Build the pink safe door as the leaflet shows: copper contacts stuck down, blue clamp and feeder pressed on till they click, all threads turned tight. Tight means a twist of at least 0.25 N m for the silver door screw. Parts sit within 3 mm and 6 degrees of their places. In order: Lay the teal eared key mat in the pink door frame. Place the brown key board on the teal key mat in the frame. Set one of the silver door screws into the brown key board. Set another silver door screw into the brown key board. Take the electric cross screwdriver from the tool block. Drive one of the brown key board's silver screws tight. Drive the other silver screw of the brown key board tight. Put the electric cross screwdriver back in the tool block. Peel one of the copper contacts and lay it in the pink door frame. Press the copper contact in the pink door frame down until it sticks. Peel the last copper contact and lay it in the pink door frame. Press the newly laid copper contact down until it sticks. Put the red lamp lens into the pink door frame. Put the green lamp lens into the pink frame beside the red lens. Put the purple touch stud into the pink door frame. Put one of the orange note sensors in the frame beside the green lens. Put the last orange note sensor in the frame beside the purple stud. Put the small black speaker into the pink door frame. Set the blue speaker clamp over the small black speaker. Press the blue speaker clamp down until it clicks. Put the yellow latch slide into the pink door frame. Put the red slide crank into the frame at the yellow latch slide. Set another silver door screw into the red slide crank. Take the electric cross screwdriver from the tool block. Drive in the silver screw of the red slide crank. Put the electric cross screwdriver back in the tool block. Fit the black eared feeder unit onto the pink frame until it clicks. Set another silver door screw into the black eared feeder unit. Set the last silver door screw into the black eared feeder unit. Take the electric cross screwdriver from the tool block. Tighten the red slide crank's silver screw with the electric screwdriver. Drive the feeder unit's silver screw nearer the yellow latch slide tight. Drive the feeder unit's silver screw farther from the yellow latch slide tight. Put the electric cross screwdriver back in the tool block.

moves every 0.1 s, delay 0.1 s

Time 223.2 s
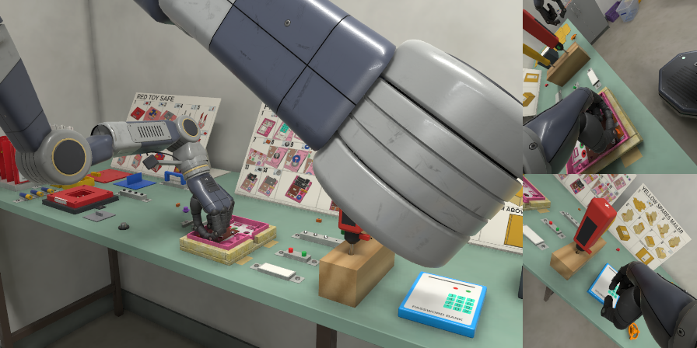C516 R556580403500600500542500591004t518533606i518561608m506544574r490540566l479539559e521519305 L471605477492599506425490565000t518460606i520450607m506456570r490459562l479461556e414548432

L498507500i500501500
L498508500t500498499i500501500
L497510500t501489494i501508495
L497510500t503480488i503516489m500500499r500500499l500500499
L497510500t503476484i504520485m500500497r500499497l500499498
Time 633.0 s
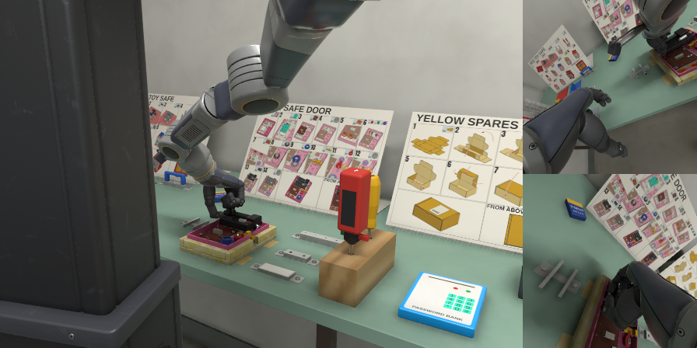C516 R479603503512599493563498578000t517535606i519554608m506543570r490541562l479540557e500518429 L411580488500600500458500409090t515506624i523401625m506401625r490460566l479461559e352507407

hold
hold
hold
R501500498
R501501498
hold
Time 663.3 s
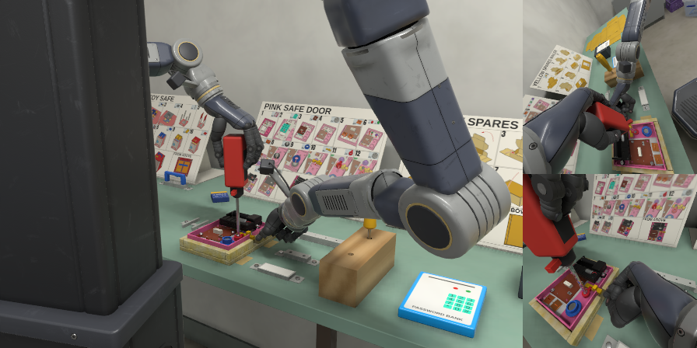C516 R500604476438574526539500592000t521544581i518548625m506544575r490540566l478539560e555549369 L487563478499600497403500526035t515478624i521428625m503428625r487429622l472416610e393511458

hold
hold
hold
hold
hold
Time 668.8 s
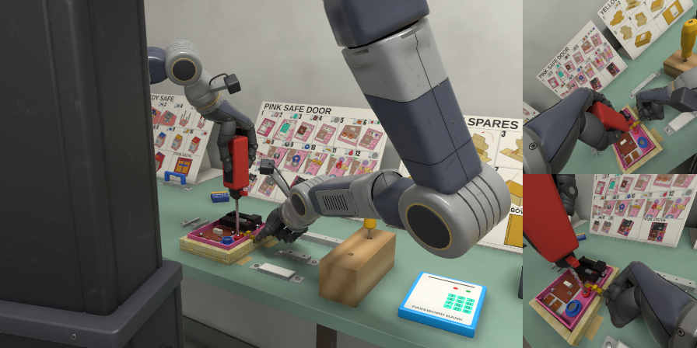C516 R500604476438574526539500592000t521544581i518548625m506544575r490540566l478539560e555549369 L488563479502600498435500424035t515479624i522429626m504428625r487430622l472416610e392521452

L500501499500489500500e508504501
L500501499500489501500
L500501499500490501500
L500501499500493500500
L499501499500496500500
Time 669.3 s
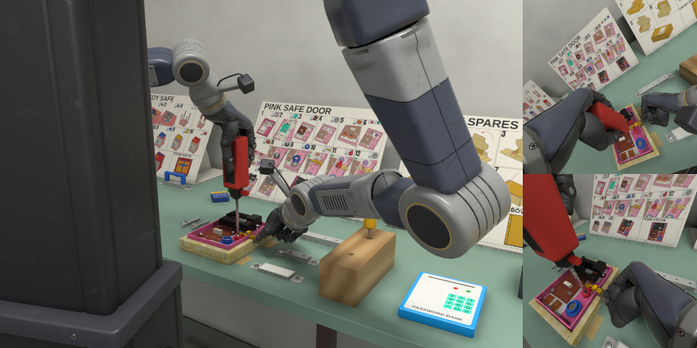C516 R500604476438574526539500592000t521544581i518548625m506544575r490540566l478539560e555549369 L489563479502600498448499415035t513479624i522429626m505428625r487429622l472416610e395523452

hold
Lt508457482i498524492r500508498
hold
hold
L499501499499496500500
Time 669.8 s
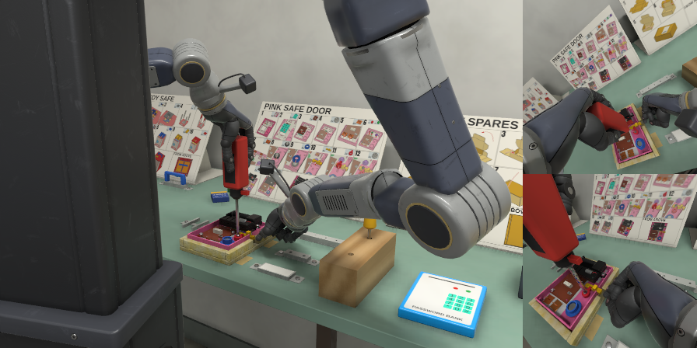C516 R500604476438574526539500592000t521544581i518548625m506544575r490540566l478539560e555549369 L488563479502600498449499414035t517479624i520428626m504429625r487431621l472416610e395523452

L500501499500494500500
L500501499500493501500
L500501499500491501500t500457482i500526492m500512496
L500501499500490500500
L500501499500490500500
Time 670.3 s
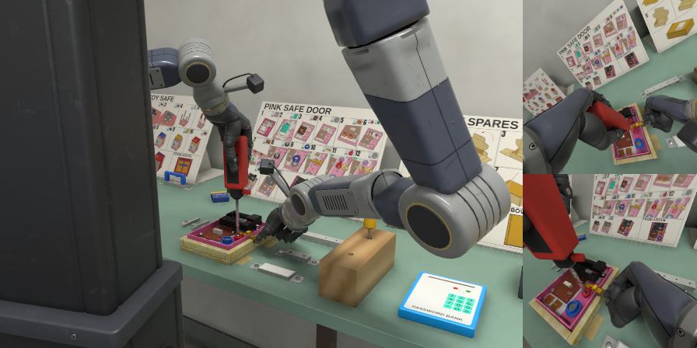C516 R500604476438574526539500592000t521544581i518548625m506544575r490540566l478539560e555549369 L489563479502600498463499407035t519479624i520428626m503429625r487432621l472416610e399525452

L500501499500490500500t499457482m501512496
L500501499500491500500e509501503
L499501499499491501500
L499501499499490501500t498457482
L500501499500490500500
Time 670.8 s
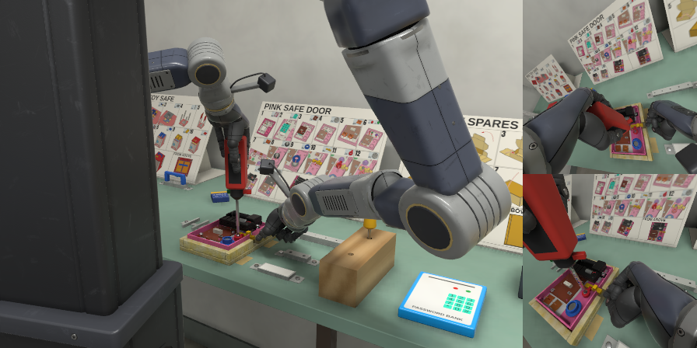C516 R500604476438574526539500592000t521544581i518548625m506544575r490540566l478539560e555549369 L489563479503600499483499402035t517479624i520428626m504429625r487431621l472415610e404527452

L500501499500491500500
L499501499500490501500
L499501499500490501500
L500501499499491500500t499458482r502505499
L500501500499491500500
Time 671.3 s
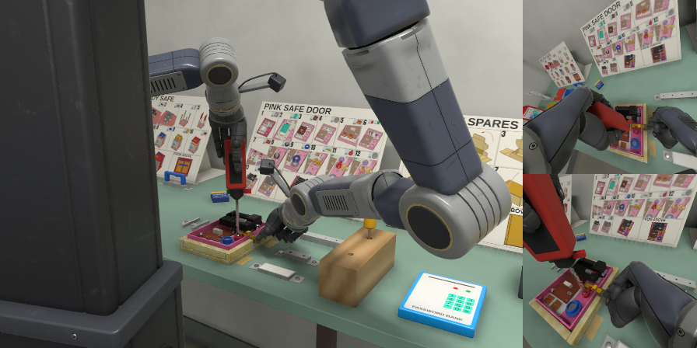C516 R500604476438574526539500592000t521544581i518548625m506544575r490540566l478539560e555549369 L489563479503600499501499400035t515479624i520428626m504428625r487430622l472415610e410528452

L500501500500490500500
L499501499500490500500e509499502
L499501498500493501500
L500501499499497501500
L500501499499499500500
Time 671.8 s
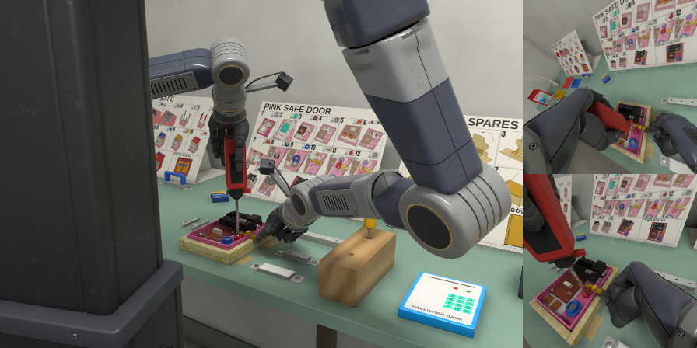C516 R500604476438574526539500592000t521544581i518548625m506544575r490540566l478539560e555549369 L489563480503600499514499401035t515479624i520428626m504428625r487429622l472415610e414528453

hold
hold
hold
hold
hold
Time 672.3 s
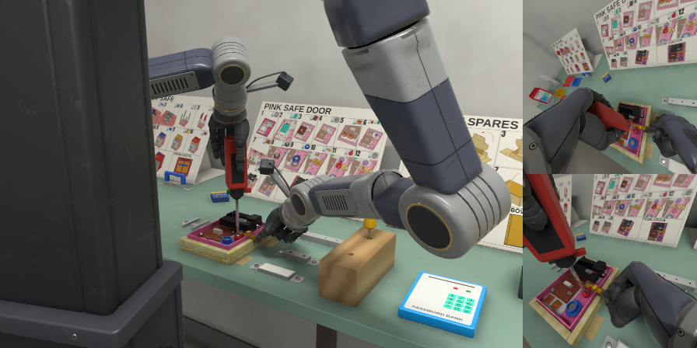C516 R500604476438574526539500592000t521544581i518548625m506544575r490540566l478539560e555549369 L489563480503600499515499401035t517478624i519428626m504428625r487430622l472415610e414528453

hold
hold
hold
Lt497458482i501526491
hold
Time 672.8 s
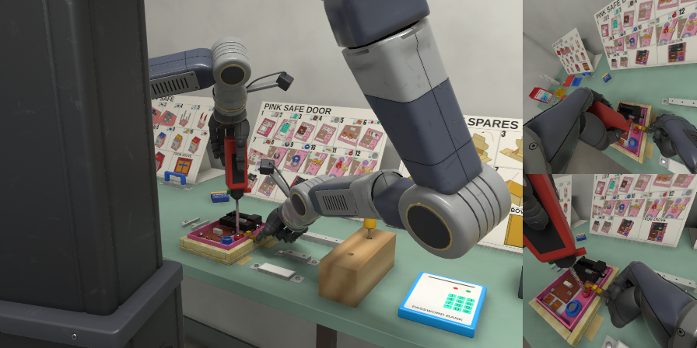C516 R500604476438574526539500592000t521544581i518548625m506544575r490540566l478539560e555549369 L489563480503600499515499401035t517479624i520428626m504429625r487431622l472415610e414528453

hold
hold
hold
R499500500
R498501500
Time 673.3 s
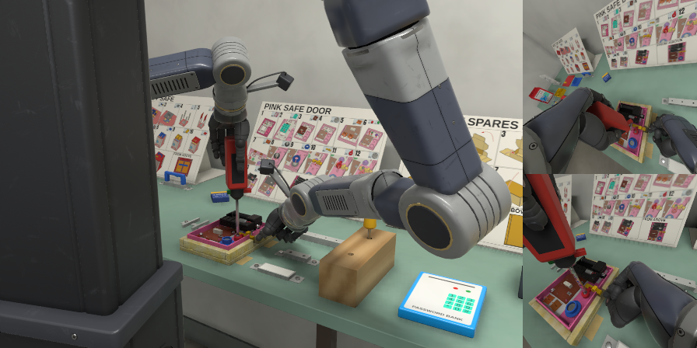C516 R500604476438574526539500592000t521544581i518548625m506544575r490540566l478539560e554549369 L489563480503600499515499401035t516479624i521428625m504428625r487430622l472415610e414528453

R497502501
R497502502
R496502502
R497501501
R498500501
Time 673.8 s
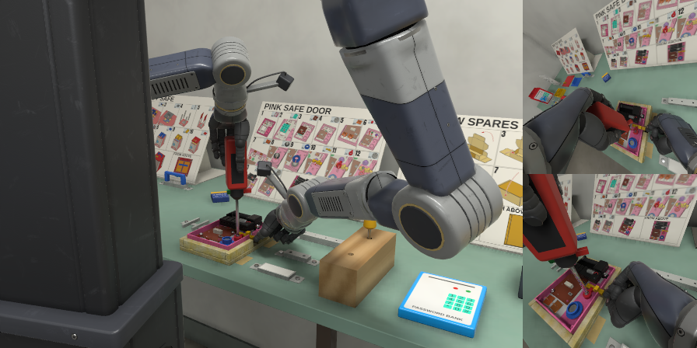C516 R499605477438574526539500592000t521544581i518547624m506544575r490540566l478539560e553550370 L489563480503600499514499401035t516479624i521428625m504428625r487430622l472415610e414528453

R498499500
R497499500i499501500
R497499501
Ri499502501
R497499500
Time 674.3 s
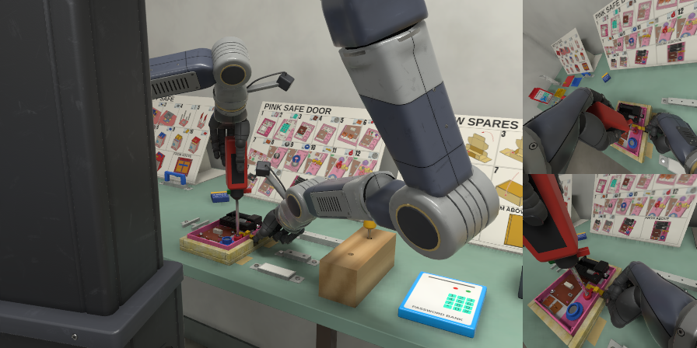C516 R499605478439574526539500592000t521544581i518546624m506544575r490540566l478539560e552550371 L489563480503600499514499401035t516479624i521428625m504428625r487430622l472415610e414528453

hold
hold
Ri499505502
hold
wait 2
Ri499505502
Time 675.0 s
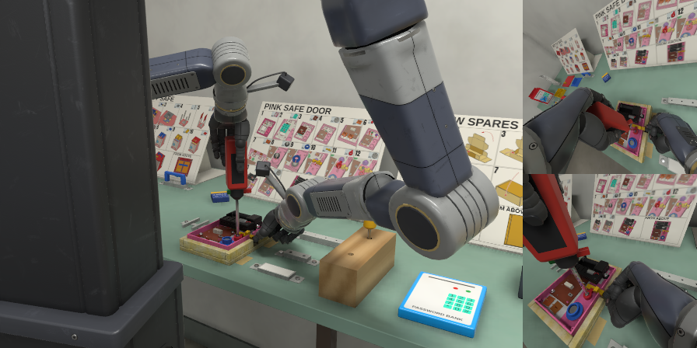C516 R498605478439574526539500592000t521544581i517546624m506544575r490540566l478539560e552550371 L489563479503600499514499401035t516479624i521428625m504428625r487430622l472415610e414528453

Ri499506502 L499501499500498500500
R497499499 L499501499500494500500
R498499499i499506502 L499501500500490500500
Ri499506502 L499500500500488500500
L500499499500491500500
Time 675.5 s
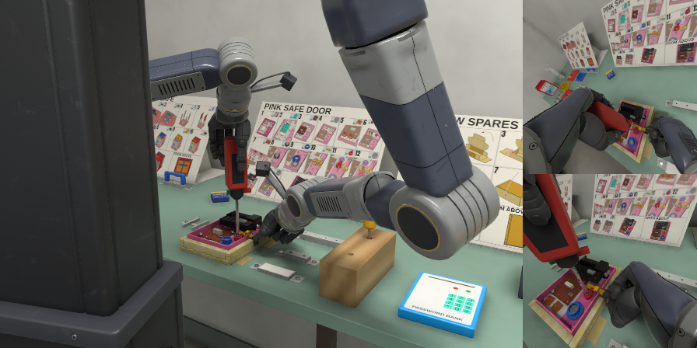C516 R498605477438574526539500592000t521544581i517547624m506544575r490540566l478539560e552550370 L489563480502600500530499405035t515479624i521428625m504428625r487430622l472415610e419529453

L500498499500498500500
Ri499506502 L499496500500502499500
L499495500500503499500
L499494499500505500500
Ri499507502 L499493499500507500500
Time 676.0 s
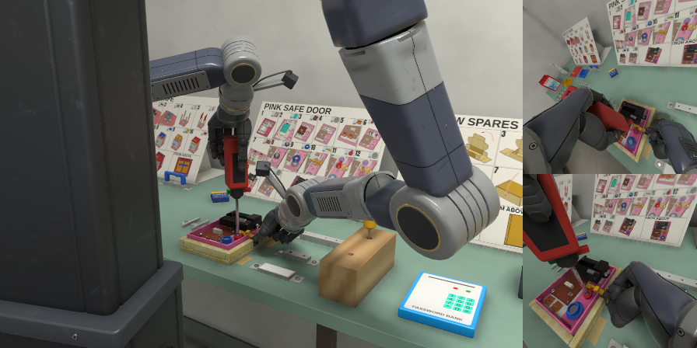C516 R498605477438574526539500592000t521544581i517547624m506544575r490540566l478539560e552550370 L489563480502600500528499404035t515479624i521428625m504428625r487430622l472415610e419529453

L499494499500510500500
L500495499500515500500e485495502
L500496498500519500500e481494502
L499497498500520499500e479495501
L499497498500520499500
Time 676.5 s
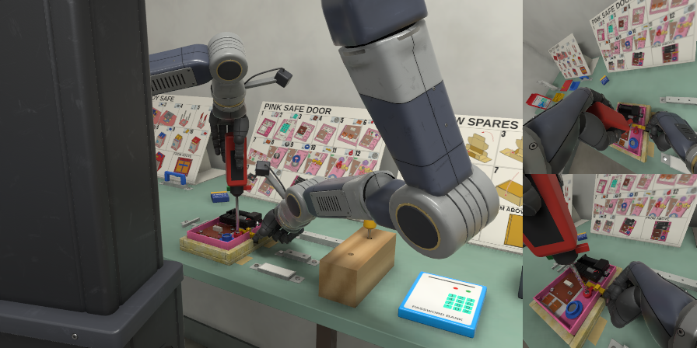C516 R498605477438574526539500592000t521544581i517548624m506544575r490540566l478539560e552550370 L489561479502600499501499400035t516478624i521428625m504428625r487430622l472415610e411527453

Ri499507502 L499497498500520500500
L500498498500521500500
R500500499 L500498498500521500500t495458483r501506498
L499498498500520499500e480492499
L499498499500520499500
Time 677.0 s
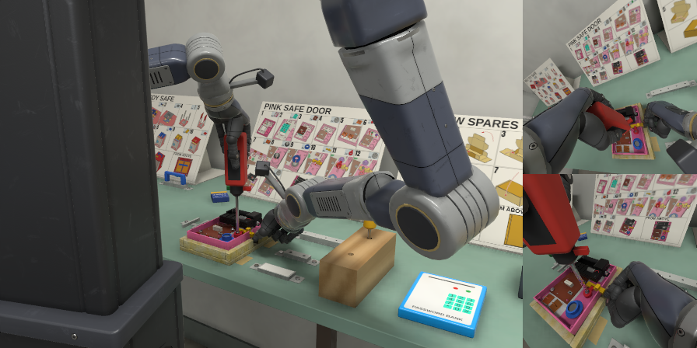C516 R498605477438574526539500592000t521544581i517548625m506544575r490540566l478539560e552550370 L488561479502600498463499407035t518479624i520428625m503429625r488432621l472415610e401525452

R500500500 L499498499500521500500
L500498498500521500500
L500498498500521500500t492458482
L499498498500521499500e485489500
L499497499500521499500
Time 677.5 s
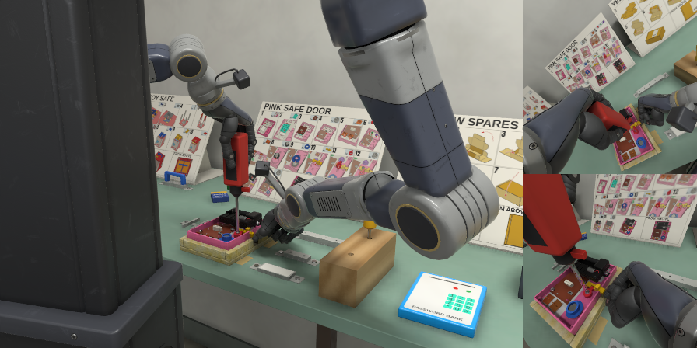C516 R498605477438574526539500592000t521544581i517548625m506544575r490540566l478539560e552550370 L488561478501600497435499424035t520478624i520427625m503430625r488432621l472415610e392521452

L499497499500521500500t490458482m502512496
L500498498500521500500
L500498498500521500500
L499498498500522499500e493485505
L499498498500522499500
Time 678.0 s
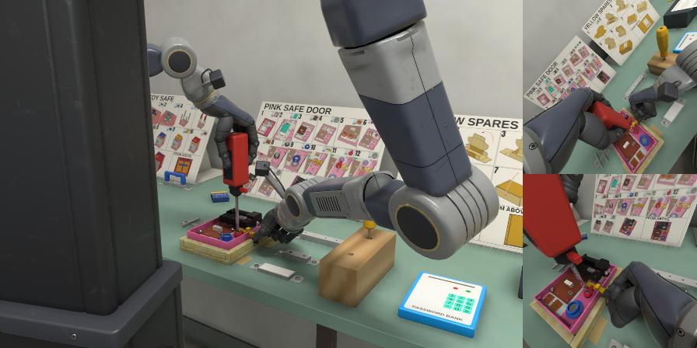C516 R498605477438574526539500592000t521544581i517548625m506544575r490540566l478539560e552550370 L488561478500600497413499451034t521478624i520427625m504430625r488433621l472415610e388515453

Ri498506502 L499497499501521500500
L499497499500522500500
L500498498500522500500
L500498498500522500500i501529491r500502500
L499498498500523500500
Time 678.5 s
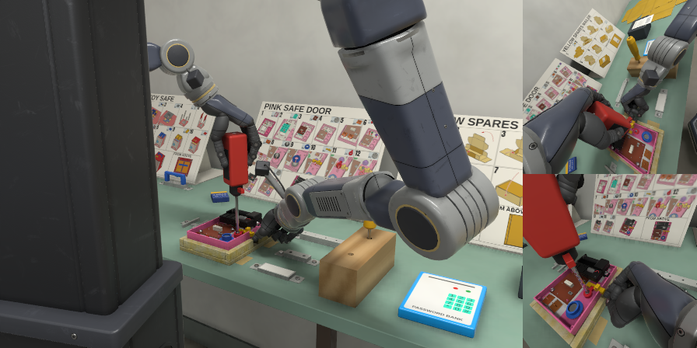C516 R498605477438574526539500592000t521544581i517548624m506544575r490540566l478539560e552550370 L487561479499600497401499488034t523477624i519426626m504430625r488434621l472415610e388511455

L499498498500523500500
L499498498500523500500e510497506
L499498498500523500500
L499498498500522500500i502530490r500502500
L499498498500522500500r500504499
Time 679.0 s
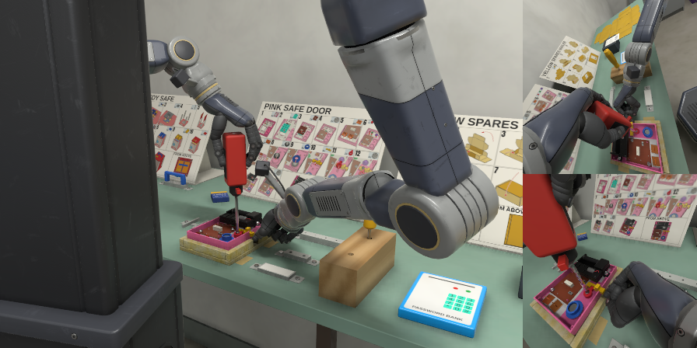C516 R498605477438574526539500592000t521544581i517548624m506544575r490540566l478539560e552550370 L487561479499600498402500519033t526477624i518426626m504431625r488436621l472415610e392511457

L499498498500523500500
L499498498500524500500e518494511
L499498498500523501500
L498498499500523501500t482460482i503531490r500500501
L498498499500523500500
